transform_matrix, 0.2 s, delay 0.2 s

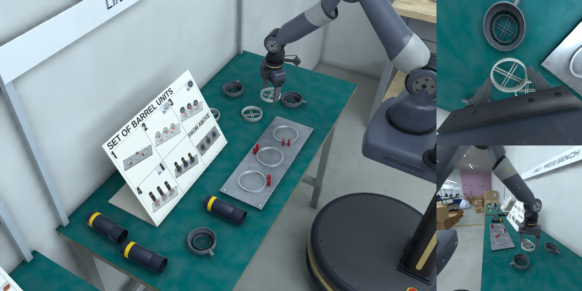R 561 33 63, 2 0 -100, -81 59 -1, 76. Base. Camera 1 1272 1069, 39 -61 -69, -84 -54 -1
matrix: -0.592 -0.806 0.015 0.561 -0.806 0.592 -0.003 0.033 -0.006 -0.014 -1.000 0.063; gripper: 0.076
base: 0.000 0.000 0.000

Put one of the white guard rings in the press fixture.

matrix: -0.440 -0.898 0.006 0.496 -0.898 0.440 0.000 0.100 -0.002 -0.006 -1.000 0.072; gripper: 0.064
